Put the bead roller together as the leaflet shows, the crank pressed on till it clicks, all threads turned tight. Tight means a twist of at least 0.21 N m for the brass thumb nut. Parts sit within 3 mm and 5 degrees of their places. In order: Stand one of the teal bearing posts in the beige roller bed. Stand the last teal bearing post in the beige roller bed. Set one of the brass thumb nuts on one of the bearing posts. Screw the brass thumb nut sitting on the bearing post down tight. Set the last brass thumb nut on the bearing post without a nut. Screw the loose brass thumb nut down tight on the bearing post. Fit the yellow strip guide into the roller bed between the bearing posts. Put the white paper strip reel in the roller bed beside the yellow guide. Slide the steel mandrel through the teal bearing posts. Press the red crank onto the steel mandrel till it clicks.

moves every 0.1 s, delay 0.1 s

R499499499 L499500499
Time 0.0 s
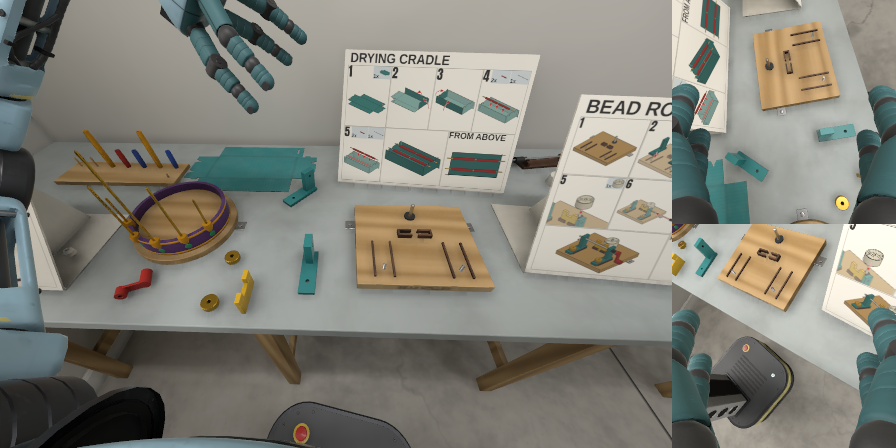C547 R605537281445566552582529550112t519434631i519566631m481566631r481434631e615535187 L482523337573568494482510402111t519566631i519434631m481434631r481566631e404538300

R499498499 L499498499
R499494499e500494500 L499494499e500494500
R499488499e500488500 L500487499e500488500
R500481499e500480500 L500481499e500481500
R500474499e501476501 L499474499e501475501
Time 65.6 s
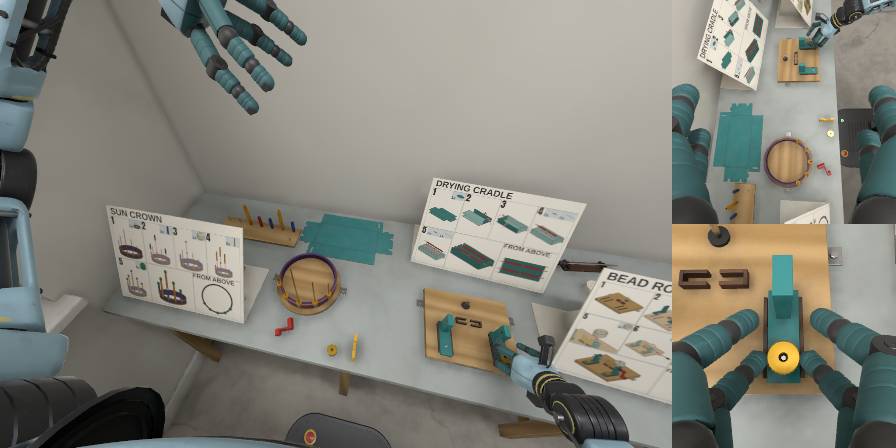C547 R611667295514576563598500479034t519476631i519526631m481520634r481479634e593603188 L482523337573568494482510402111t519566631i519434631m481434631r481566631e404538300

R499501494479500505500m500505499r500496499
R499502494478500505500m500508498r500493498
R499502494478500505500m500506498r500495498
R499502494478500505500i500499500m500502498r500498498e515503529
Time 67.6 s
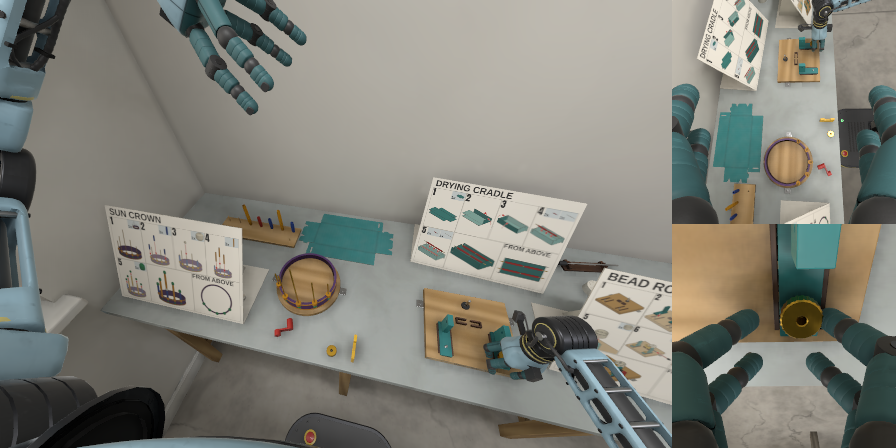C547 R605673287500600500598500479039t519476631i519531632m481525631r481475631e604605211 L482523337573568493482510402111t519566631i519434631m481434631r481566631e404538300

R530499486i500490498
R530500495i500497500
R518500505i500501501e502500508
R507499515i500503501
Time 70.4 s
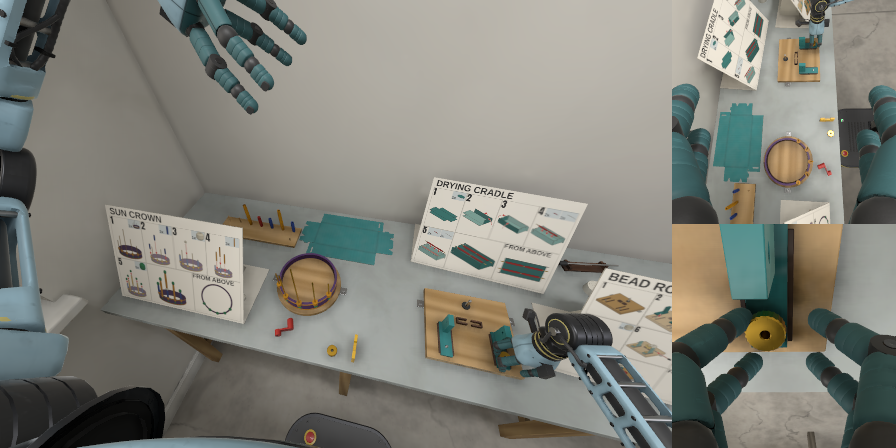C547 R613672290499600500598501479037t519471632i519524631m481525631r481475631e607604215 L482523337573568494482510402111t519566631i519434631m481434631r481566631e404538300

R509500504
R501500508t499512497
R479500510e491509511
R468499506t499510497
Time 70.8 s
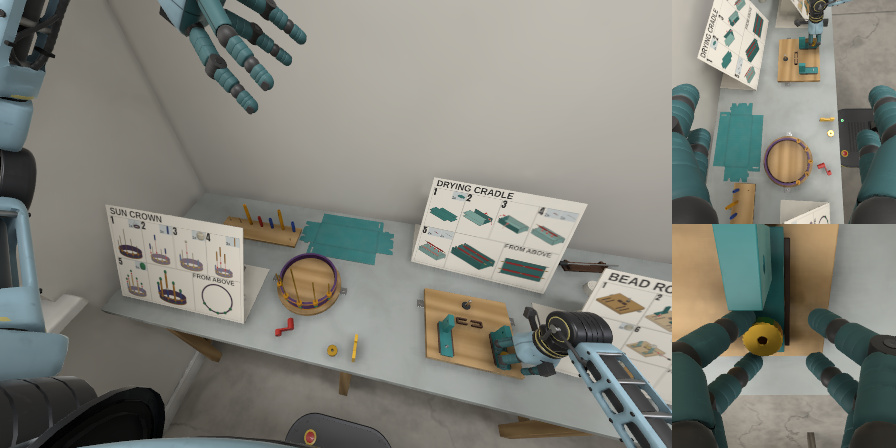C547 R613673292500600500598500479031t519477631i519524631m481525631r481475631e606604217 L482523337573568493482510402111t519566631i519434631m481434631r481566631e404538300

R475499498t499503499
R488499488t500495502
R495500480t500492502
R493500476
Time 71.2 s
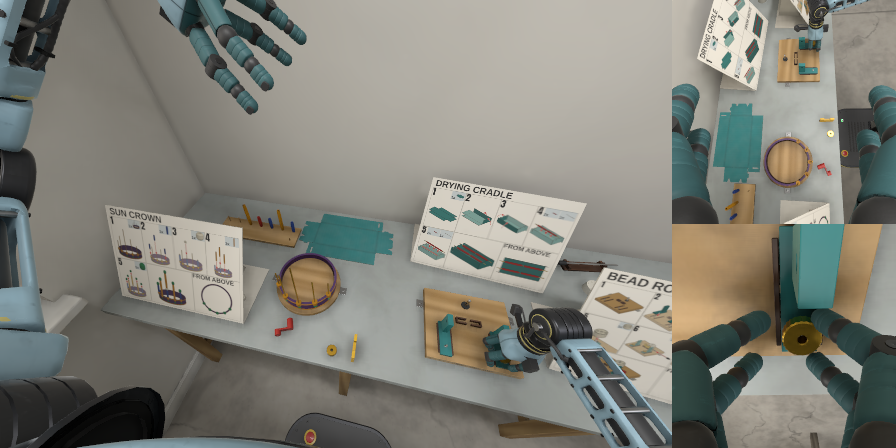C547 R606672292500600500598500479032t518481630i519529632m481525631r481475631e605605215 L482523337573568493482510402111t519566631i519434631m481434631r481566631e404538300

R489500478i500493499
R499500481i500491498
R522499484i500490498e505492490
R533499491
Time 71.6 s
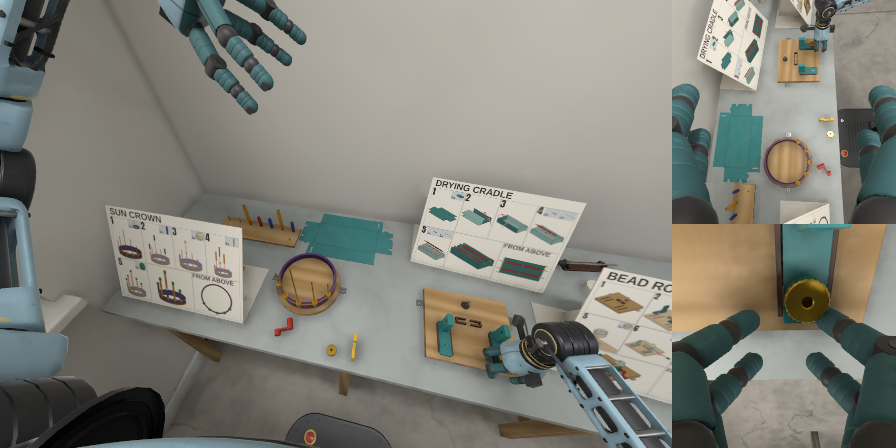C547 R605673286500600500598500479033t518476631i519526631m481525631r481475631e606603210 L482522337573568494482511402111t519566631i519434631m481434631r481566631e404538301

R524500501i500499500
R511500511i500502501
R504499519
R506499523
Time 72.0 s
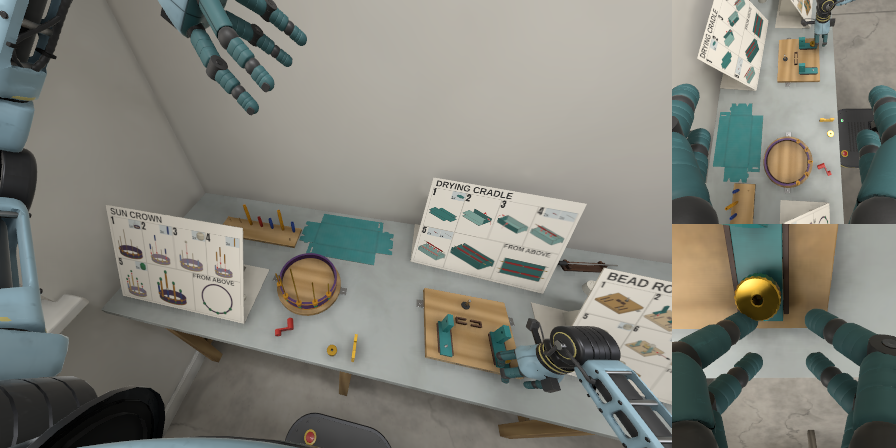C547 R612673286499600500598501479034t517473631i519523631m481525631r481475631e607603212 L482523337573568494482510402111t519566631i519434631m481434631r481566631e404538301

R512500522
R502500519t502508499i500501500
R480500515t501510499e491510512
R468499507t501509499
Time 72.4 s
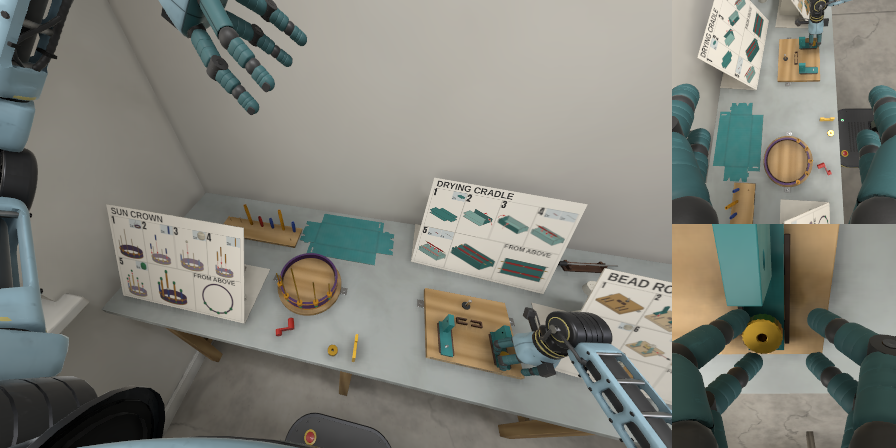C547 R614673292500600500598500479035t519473631i519524631m481525631r481475631e606604217 L482523337573568493482510402111t519566631i519434631m481434631r481566631e404538300

R475499496t500502500
R488499487t500498500
R494500480
R493500477
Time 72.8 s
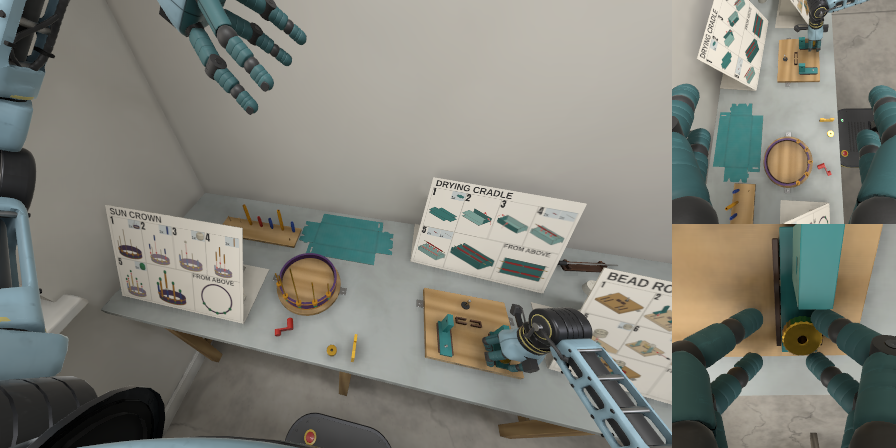C547 R606672292500600500598500479036t519477631i519529632m481525631r481475631e605605215 L482523337573568494482510402111t519566631i519434631m481434631r481566631e404538300

R489500478i500493499
R499500481i500491498
R522500484i500489498e506492489
R533499491i500493498e507492496
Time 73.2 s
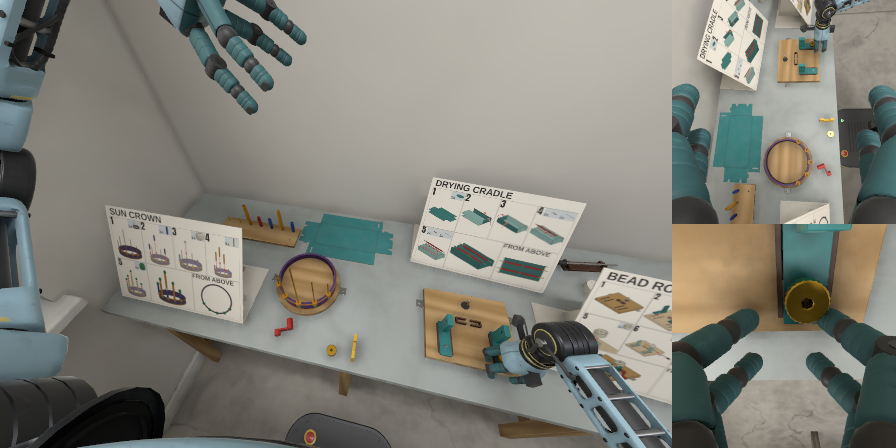C547 R605673286500600500598500479034t519476631i519526631m481525631r481475631e606603210 L482523337573568494482510402111t519566631i519434631m481434631r481566631e404538300

R524500500i500499500
R511500511i500502501
R504499519
R507499523
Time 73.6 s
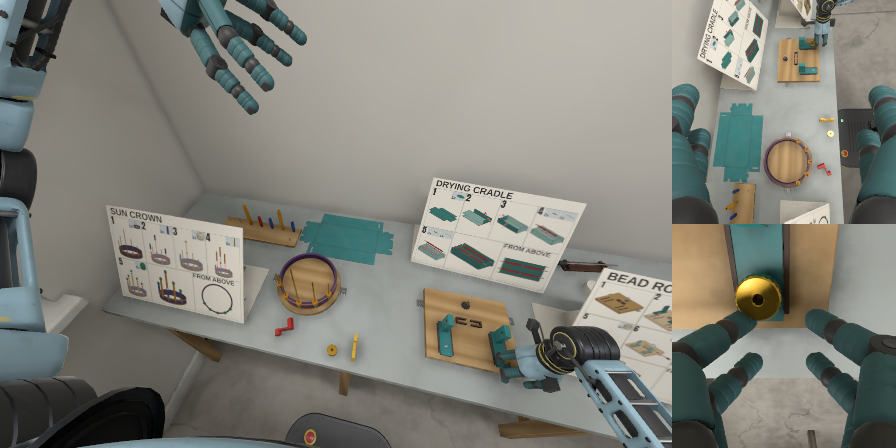C547 R612673286499600500598501479035t518472631i519523631m481525631r481475631e607603212 L482523337573568494482510402111t519566631i519434631m481434631r481566631e404538301

R512500522t500506500i500501500
R502500518t500509499
R479500514t500510499
R468499506t500509498e489510505
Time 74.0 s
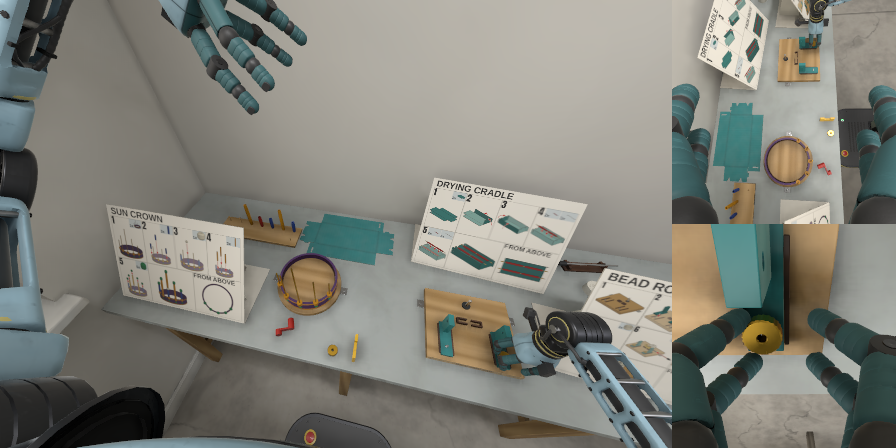C547 R613673292500600500598500479034t518474632i519524631m481525631r481475631e607604217 L482523337573568493482510402111t519566631i519434631m481434631r481566631e404538300

R475499497t500502499
R487499487t500498500
R495500480
R493500477
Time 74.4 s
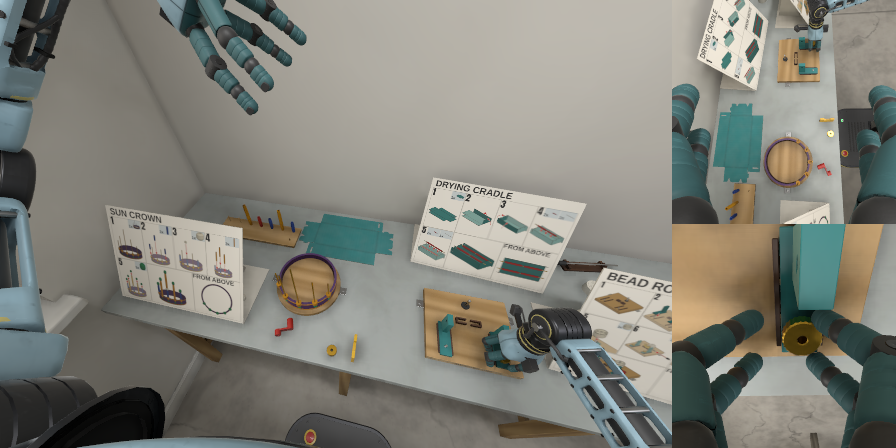C547 R606673292500600501598500479036t518477631i519529632m481525631r481475631e605605215 L482523337573568494482510402111t519566631i519434631m481434631r481566631e404538300

R489500478i500493499
R499499481i500491499
R522499484t500499500i500490498
R533500491e508492496
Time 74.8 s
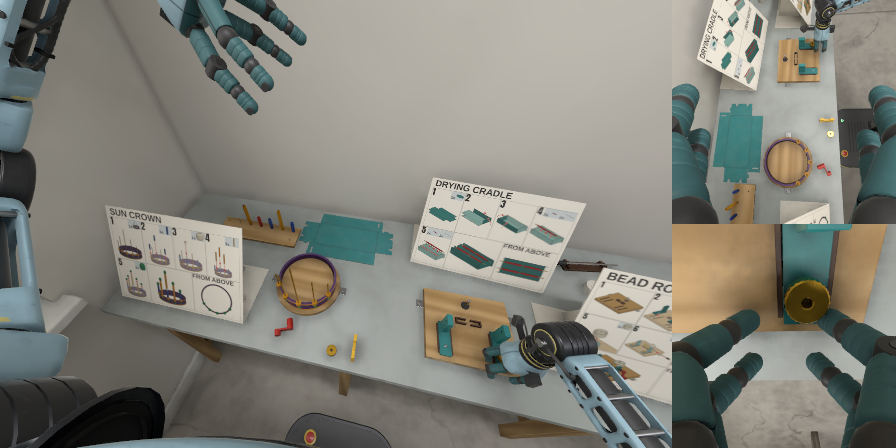C547 R605673286500600500598500479033t518476631i519526631m481525631r481475631e606603210 L482523337573568494482510402111t519566631i519434631m481434631r481566631e404538300

R524500500i500499500
R511500511i500502500
R504499519
R506499523t501502500
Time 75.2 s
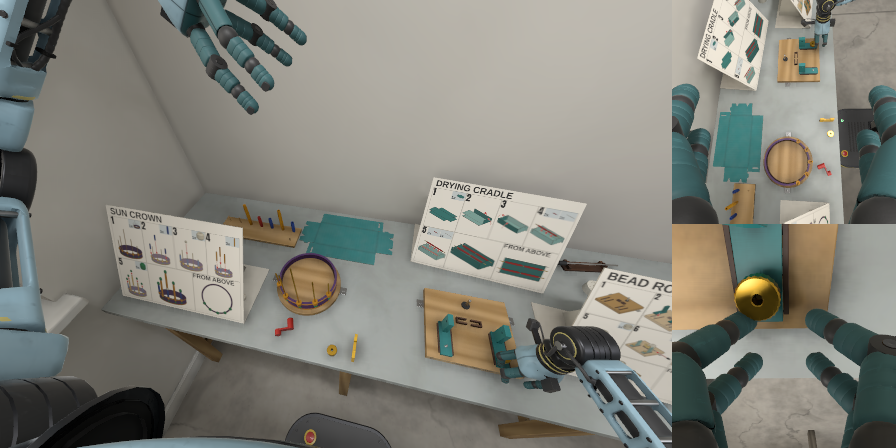C547 R612673286499600500598501479034t518472631i519523631m481525631r481475631e607602212 L482523337573568494482510402111t519566631i519434631m481434631r481566631e404538301

R512499522t501505500
R502500518t501509499
R479500515t501510499
R466500510t501509499e488511508
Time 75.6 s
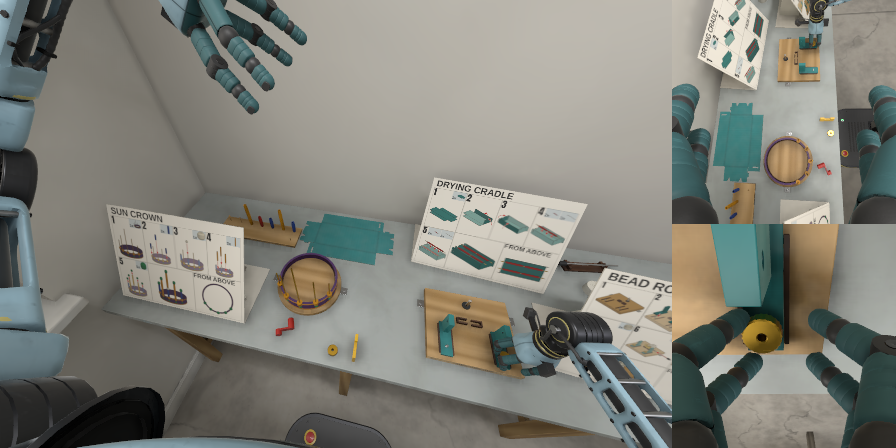C547 R614673292500600500598500479035t519473632i519524631m481525631r481475631e607604217 L482523337573568493482510402111t519566631i519434631m481434631r481566631e405538300

R471499505t500502500
Rt500498500
hold
Ri500497500
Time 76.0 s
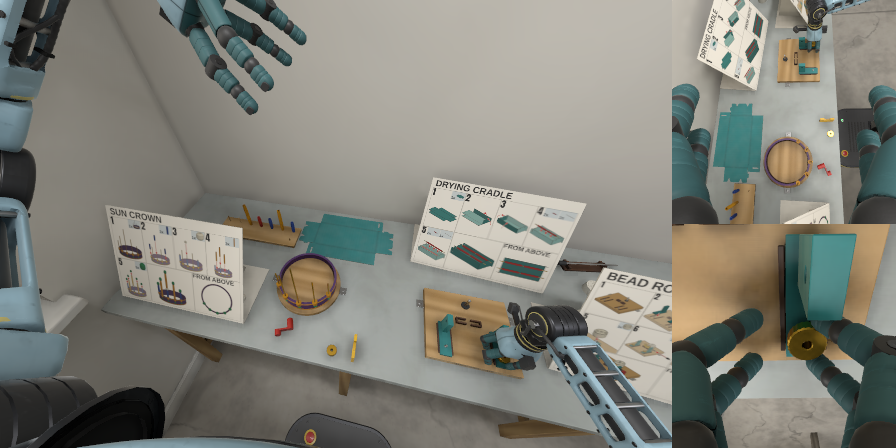C547 R605673295500600500598500479034t519477631i519528631m481525631r481475631e604606219 L482523337573568494482510402111t519566631i519434631m481434631r481566631e404538300

Ri500496500m500499500
Ri500495500
R501499494i500495500m500498500
R503500488i500494500
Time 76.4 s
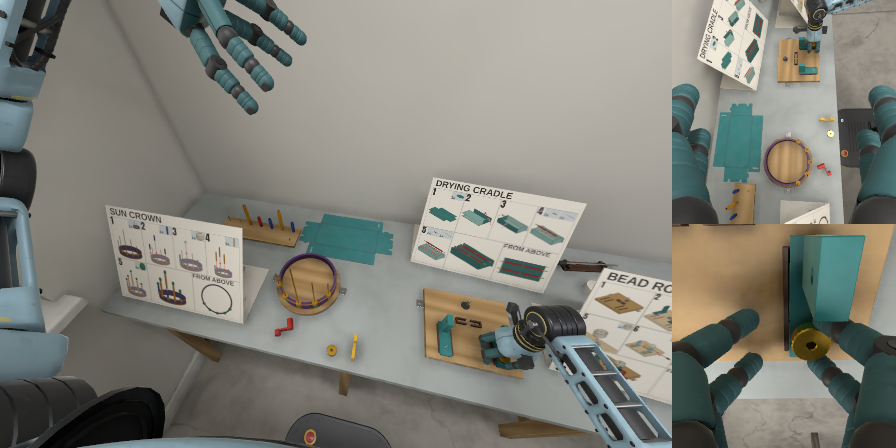C547 R605673295500600500598500479035t519476631i519527632m481526631r481475631e604606218 L482523337573568494482510402111t519566631i519434631m481434631r481566631e404538300

R502500480i500494499m500498499
R498500474i500494499m500499500
R491500474i500492498
R490500478i500489498m500501500
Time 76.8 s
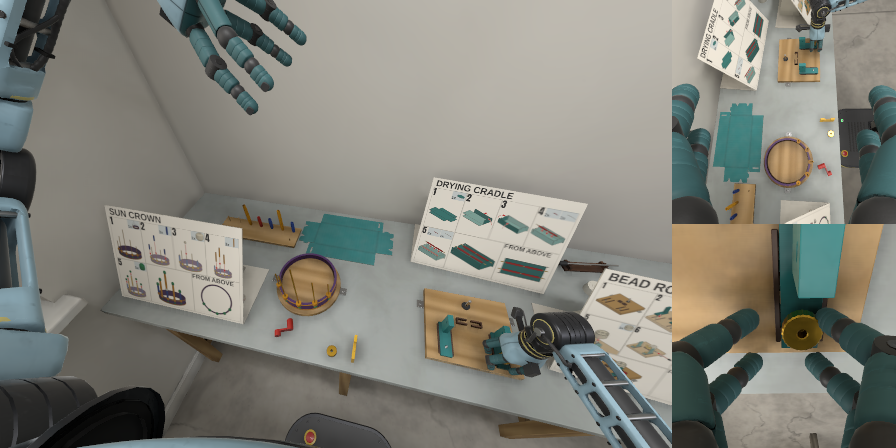C547 R606673289500600500598500479038t519476631i519530632m481524631r481475631e605604212 L482523337573568493482510402111t519566631i519434631m481434631r481566631e403538299

R509500483i500488498e503495488
R530500487i500489497e507492492
R531500496i500497499
R518500505i500503500
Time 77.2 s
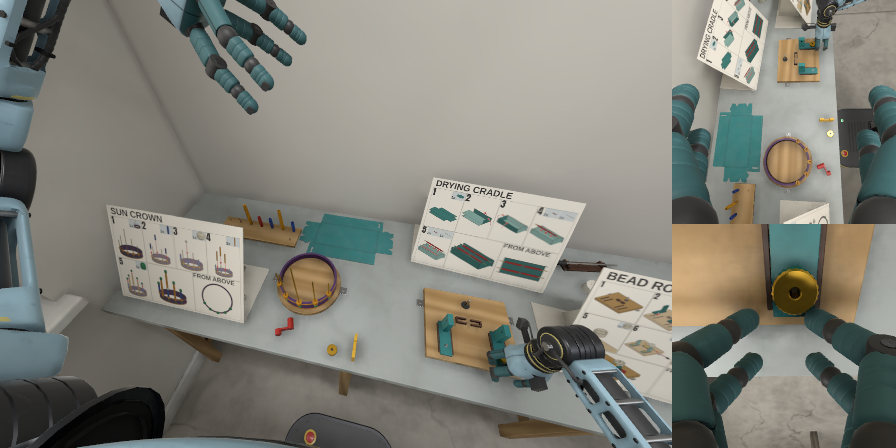C547 R610673284500600500598500479028t519476631i519520630m481525631r481475631e608602209 L482523337573568494482510402111t519566631i519434631m481434631r481566631e405538300

R507499515i500505501
R505499521
R509499523i500503501
R510500521t501507499
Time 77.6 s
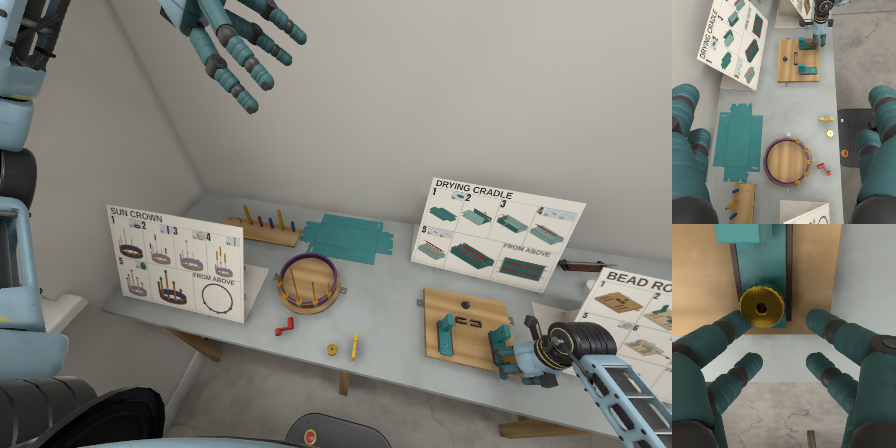C547 R613673289499600500598501479038t518469632i519523631m481525631r481475631e608603216 L482522337573568494482511402111t519566631i519434631m481434631r481566631e405538301

R492500517t501510498
R471500511t500510498e489510510
R469499502t500505499
R481498492t500499500
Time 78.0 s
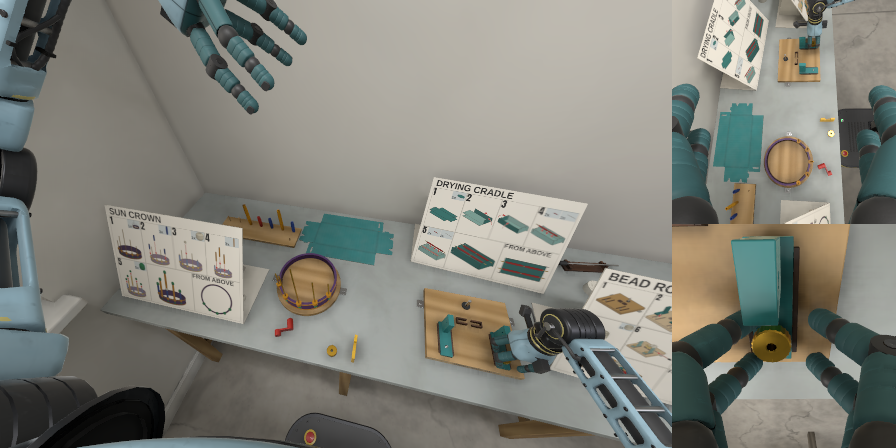C547 R608673293500600500598500479030t519478630i519524631m481525631r481475631e605605217 L482523337573568493482510402111t519566631i519434631m481434631r481566631e403538300

R492499483t500497501
R495500477
R491500477i500494499
R491500479i500491498
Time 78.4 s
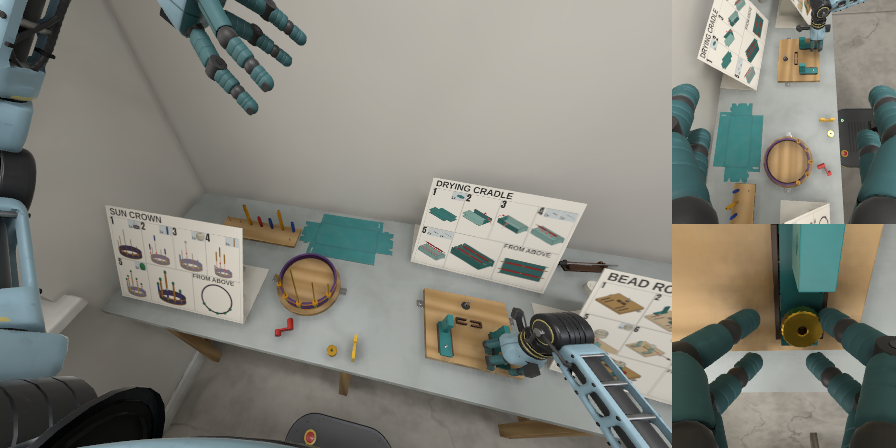C547 R606673290500600500598500479039t519476631i519531632m481525631r481475631e605604214 L482523337573568493482510402111t519566631i519434631m481434631r481566631e404538300

R510500483i500490498e504494488
R530500486i500490498e507491492
R531500496i500497500
R518500505i500501500
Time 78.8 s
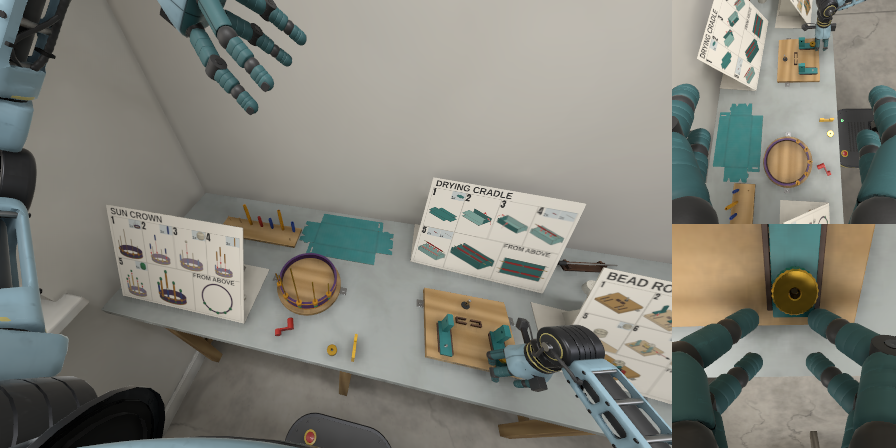C547 R610673284500600500598500479030t519475631i519522630m481525631r481475631e608602209 L482523337573568494482510402111t519566631i519434631m481434631r481566631e404538300

R507499515i500503501
R504499521
R509499523t501503499
R510500521t501507499
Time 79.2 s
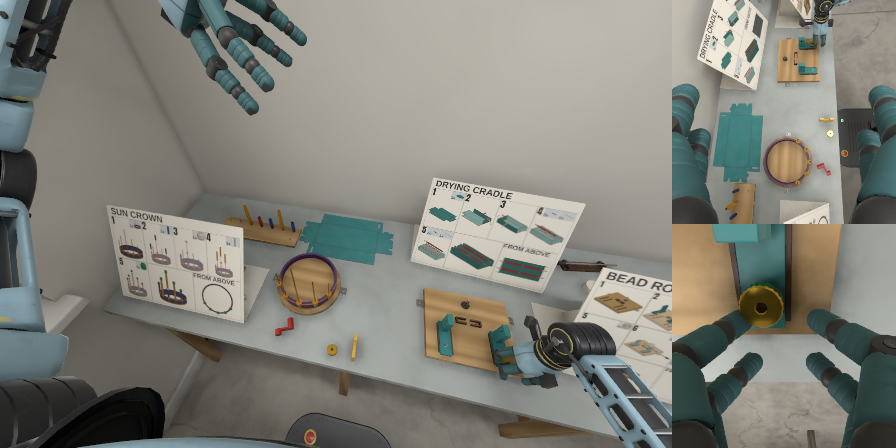C547 R613673289499600500598501479039t518469632i519524631m481525631r481475631e608603216 L482523337573568494482511402111t519566631i519434631m481434631r481566631e405539301

R492500517t501510498
R471500512t500510498e489511510
R469499502
R481498492t500499500
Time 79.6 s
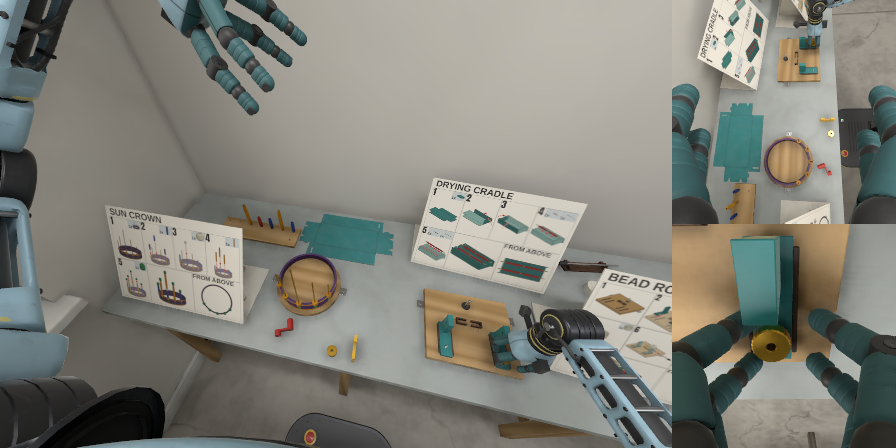C547 R608674293500600500598500479030t519478630i519524631m481525631r481475631e605605218 L482523337573568493482510402111t519566631i519434631m481434631r481566631e403538300

R492499483t500497501
R495500477
R491500477i500494499
R491500479i500491498
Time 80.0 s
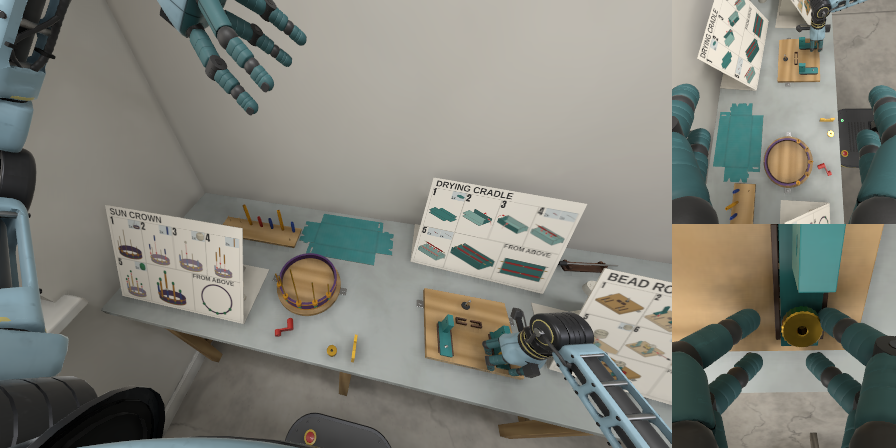C547 R606673289500600500598500479039t519476631i519531632m481525631r481475631e606604212 L482523337573568493482510402111t519566631i519434631m481434631r481566631e404538300

R510500483i500490498
R530500487i500490498e508491492
R531500496i500497499e506494500
R518500505i500501500e502501507
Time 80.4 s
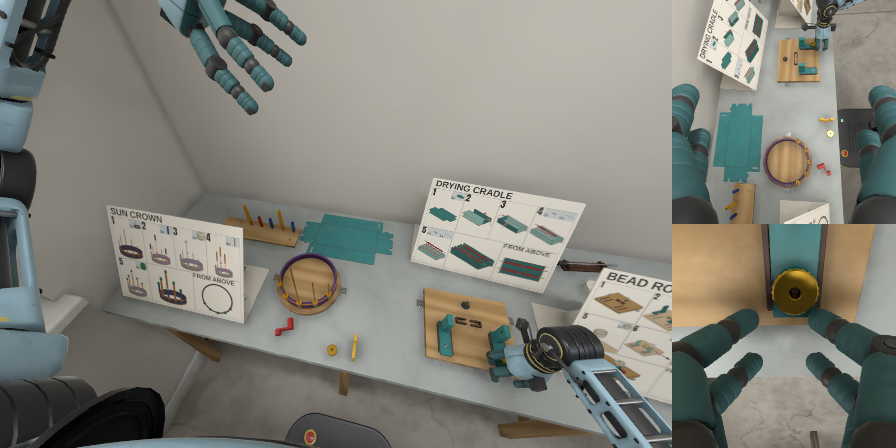C547 R610673284500600500598500479030t519476631i519522630m481525631r481475631e608601210 L482523337573568494482510402111t519566631i519434631m481434631r481566631e404538300

R507499515i500503501e499505516
R504499521e498507521
R509499523t501503500e498506523
R512500520t501507499
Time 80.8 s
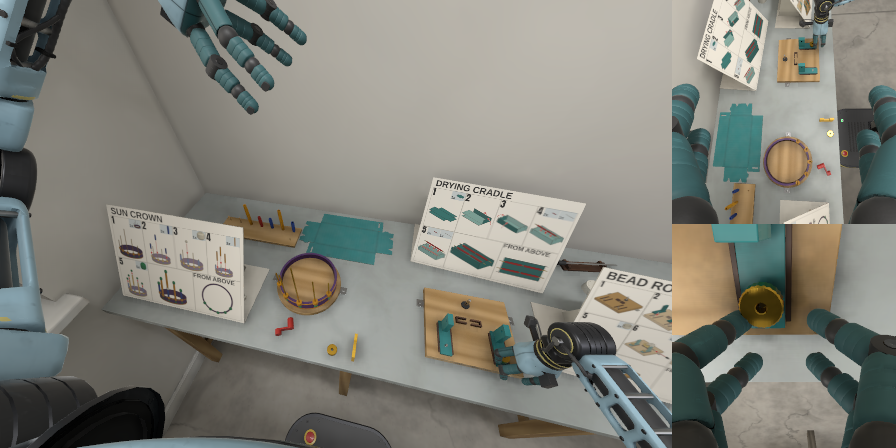C547 R613673289499600500598501479039t518469632i519524631m481525631r481475631e608603216 L482523337573568494482511402111t519566631i519434631m481434631r481566631e405538301

R502500513t501510499
R488500505t500510498
R483499494t500509498
R485499486t500504499
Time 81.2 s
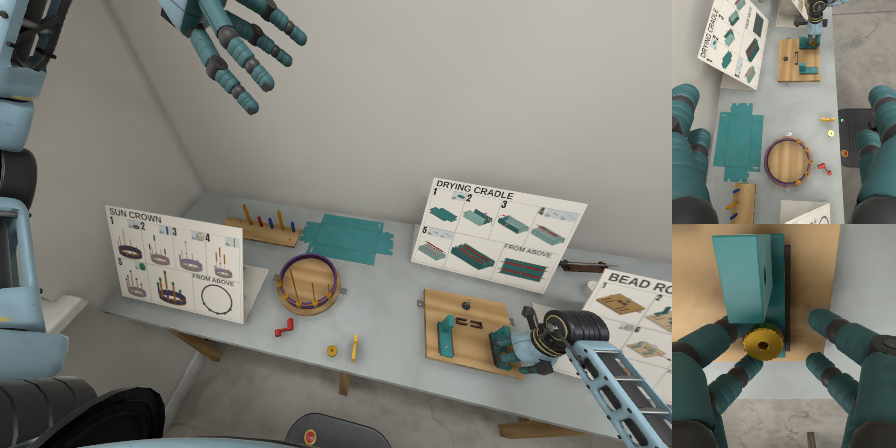C547 R612673292500600500598500479031t519477631i519524631m481525631r481476631e606604216 L482523337573568493482510402111t519566631i519434631m481434631r481566631e404538300

R492499486t500498500
hold
R499500496t499497501
hold
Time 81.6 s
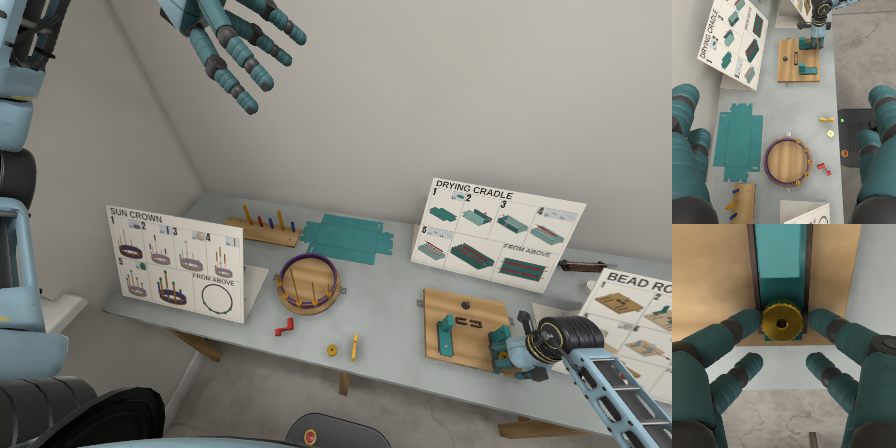C547 R609673289500600500598500479032t519477631i519524631m481525631r481476631e607603214 L482523337573568494482510402111t519566631i519434631m481434631r481566631e404538300

hold
hold
hold
hold
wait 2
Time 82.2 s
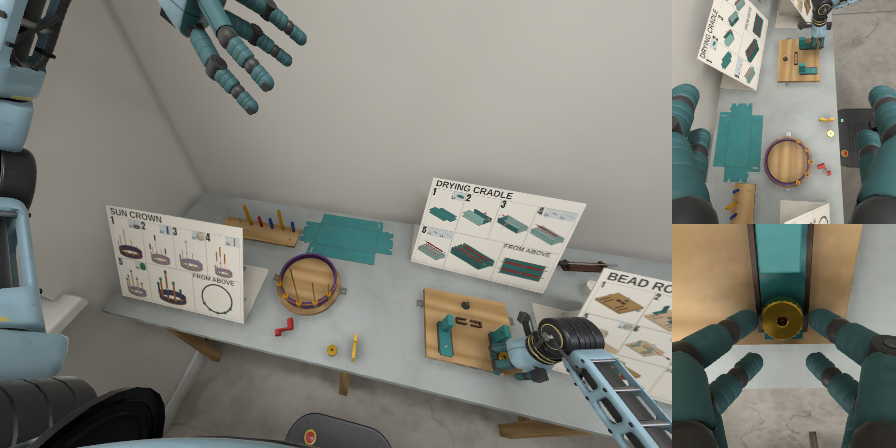C547 R609673289500600500598500479033t518475631i519524631m481525631r481476631e607603214 L482523337573568494482510402111t519566631i519434631m481434631r481566631e404538300

R501499507
R500498513
R492498517
R483499514
R486499504e494506504
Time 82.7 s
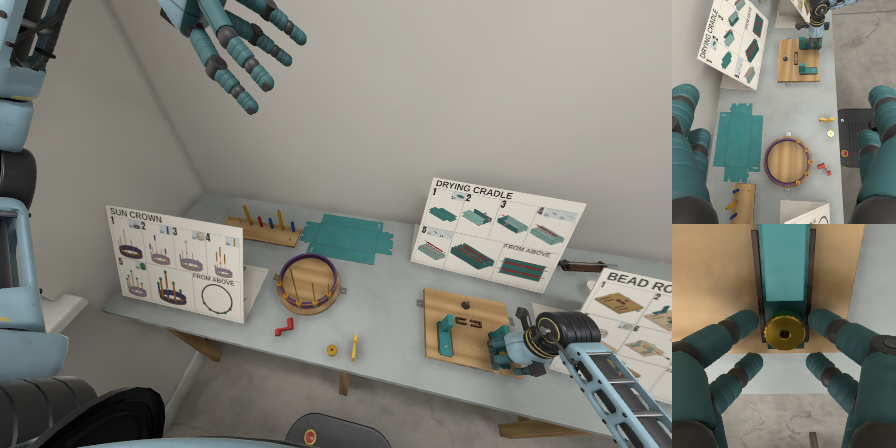C547 R608673293500600500598500479033t518475631i519524631m481525631r481476631e606604218 L482523337573568494482510402111t519566631i519434631m481434631r481566631e404538300

R493499493e497502494
R497499482
R496500476i500496499
R491500475i500493499
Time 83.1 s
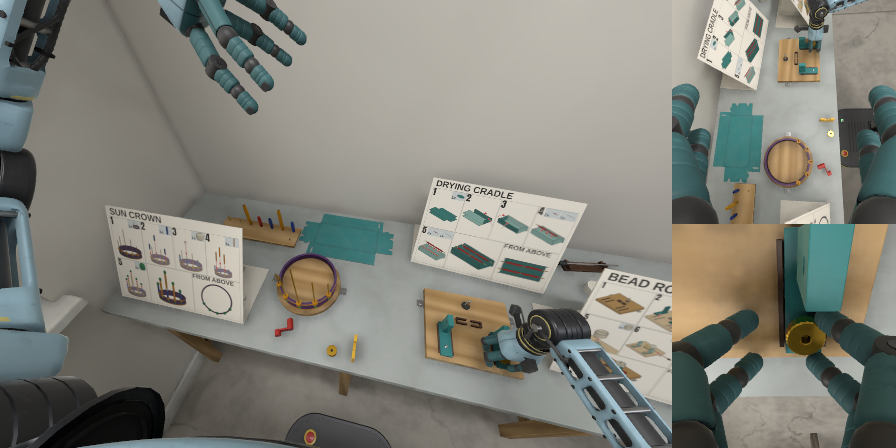C547 R606673292500600500598500479038t518475631i519530632m481525631r481476631e605605216 L482523337573568493482510402111t519566631i519434631m481434631r481566631e404538300

R491500479i500490498
R510500483i500488498
R530500487i500488498e508490492
R530500496i500495499
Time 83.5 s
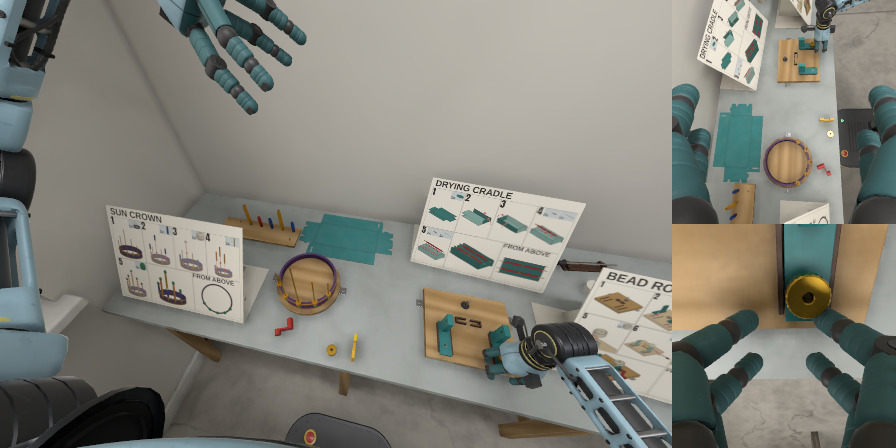C547 R606673285500600500598500479032t518475631i519524631m481525631r481476631e608602210 L482523337573568494482510402111t519566631i519434631m481434631r481566631e404538301

R518500505i500501500
R507499515i500504501
R504499521t501501499
R509499523t501503499
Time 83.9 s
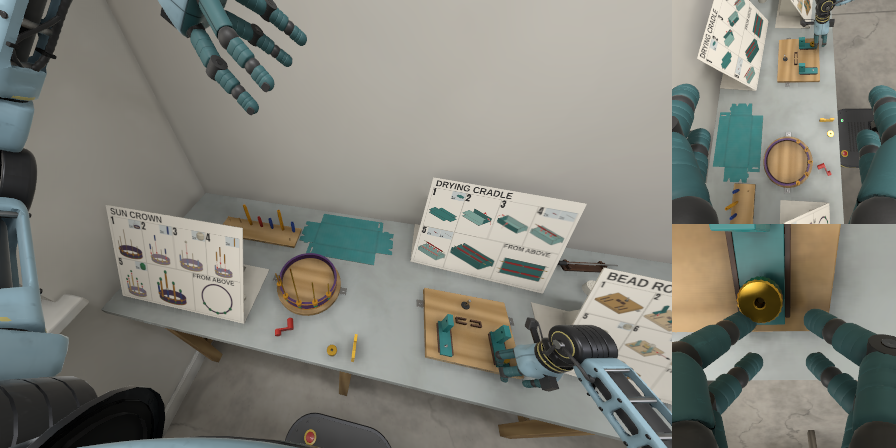C547 R612673287499600500598501479035t517471632i519523631m481525631r481476631e608602214 L482523337573568494482511402111t519566631i519434631m481434631r481566631e404538301

R510500520t502507499
R491500516t501509498
R470499511t501509498e489511509
R469499502t500504499
